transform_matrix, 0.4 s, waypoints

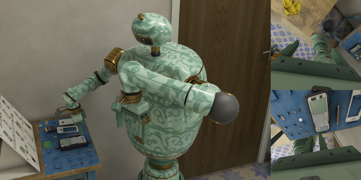R 216 -363 100, -14 6 -99, -44 -90 1, 19. L 368 184 436, 0 0 -100, 0 -100 0, 110. Base. Camera 1017 880 1074, -62 -64 -45, -72 69 -1
right matrix: 0.887 -0.440 -0.142 0.216 -0.436 -0.898 0.062 -0.363 -0.155 0.007 -0.988 0.100; gripper: 0.019
left matrix: 1.000 0.001 -0.004 0.368 0.001 -1.000 -0.002 0.184 -0.004 0.002 -1.000 0.436; gripper: 0.110
base: 0.000 0.000 0.000

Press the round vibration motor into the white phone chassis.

right matrix: 0.902 -0.432 -0.016 0.213 -0.432 -0.902 0.004 -0.306 -0.017 0.003 -1.000 0.045
left matrix: 1.000 0.001 -0.004 0.368 0.001 -1.000 -0.003 0.184 -0.004 0.003 -1.000 0.436
